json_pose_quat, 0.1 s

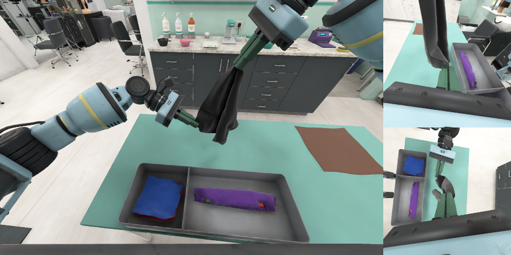R 532 -121 1216, 14 45 -88, 95 18 24, 2. L 514 -12 1023, -24 -86 -45, -95 31 -8, 2. Base. Head 0 46. Camera 179 0 1347, 70 0 -72, 0 -100 0
{"right": {"position": [0.532, -0.121, 1.216], "rotation": [0.089, -0.599, -0.763, -0.227], "gripper": 0.002}, "left": {"position": [0.514, -0.012, 1.023], "rotation": [0.405, 0.484, -0.699, 0.335], "gripper": 0.002}, "base": [0.000, 0.000, 0.000], "head": [-0.001, 0.801]}

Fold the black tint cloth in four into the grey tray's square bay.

{"right": {"position": [0.535, -0.115, 1.215], "rotation": [0.086, -0.609, -0.757, -0.220], "gripper": 0.003}, "left": {"position": [0.521, 0.017, 1.044], "rotation": [0.355, 0.513, -0.714, 0.319], "gripper": 0.003}}
